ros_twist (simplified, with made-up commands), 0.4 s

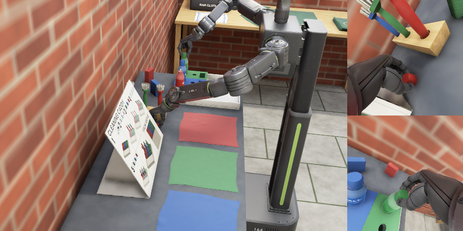R 510 -180 170, 4 15 -99, 97 -24 1, 21, tips 13 20 104, 21 53 105, 6 55 104, -9 36 47, -18 35 42. L 564 353 23, 4 14 -99, -95 32 0, 21, tips 13 -22 104, 20 -55 105, 5 -54 105, -8 -36 47, -18 -35 43. Base. Camera 292 1920 996, 11 -86 -50, -99 -15 4

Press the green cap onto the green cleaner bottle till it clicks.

right_twist: {linear: {x: 0.000, y: 0.000, z: 0.000}, angular: {x: 0.00, y: 0.00, z: 0.00}}
right_gripper: {position: 0.031}
right_thumb: {thumb_x: -0.001, thumb_y: -0.032, thumb_z: 0.003}
right_index: {index_x: 0.001, index_y: 0.029, index_z: 0.003}
right_middle: {middle_x: 0.000, middle_y: 0.025, middle_z: 0.003}
right_ring: {ring_x: 0.000, ring_y: 0.000, ring_z: 0.000}
right_little: {little_x: -0.001, little_y: 0.000, little_z: 0.002}
left_twist: {linear: {x: 0.000, y: 0.000, z: 0.000}, angular: {x: 0.00, y: 0.00, z: 0.00}}
left_gripper: {position: 0.005}
left_thumb: {thumb_x: 0.000, thumb_y: 0.000, thumb_z: 0.000}
left_index: {index_x: 0.000, index_y: 0.000, index_z: 0.000}
left_middle: {middle_x: 0.000, middle_y: 0.000, middle_z: 0.000}
left_ring: {ring_x: 0.000, ring_y: 0.000, ring_z: 0.000}
left_little: {little_x: 0.000, little_y: 0.000, little_z: 0.000}
cmd_vel: {linear: {x: 0.000, y: 0.000}, angular: {z: 0.000}}
